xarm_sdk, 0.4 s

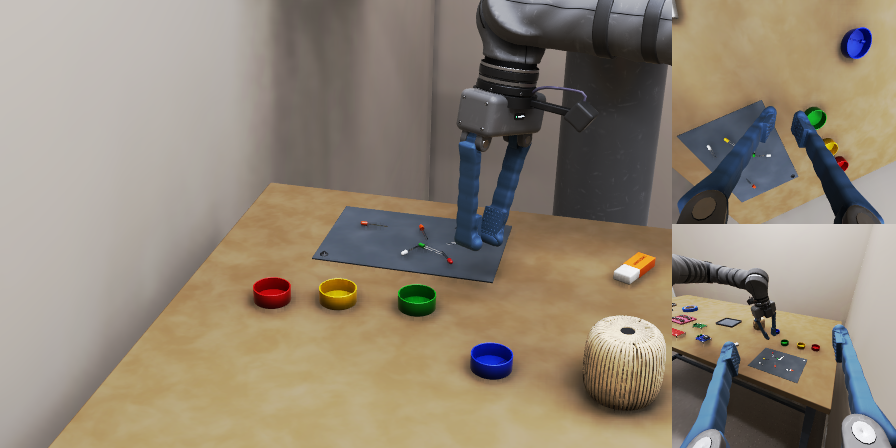R 383 -20 1138, 12 99 -7, 97 -11 20, 124. L 375 419 922, 18 13 -98, 85 48 22, 22. Camera 791 1446 1487, -21 -87 -45, -97 24 -1
right.set_servo_cartesian([383.1, -19.6, 1138.3, 109.3, -77.8, 154.0])
right.set_gripper_position(850)
left.set_servo_cartesian([374.9, 418.9, 921.9, 167.3, -1.3, 119.9])
left.set_gripper_position(151)

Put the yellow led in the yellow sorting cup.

right.set_servo_cartesian([383.2, -19.6, 1138.3, 109.3, -77.8, 154.0])
left.set_servo_cartesian([358.6, 354.1, 908.7, 176.9, 1.8, 153.3])
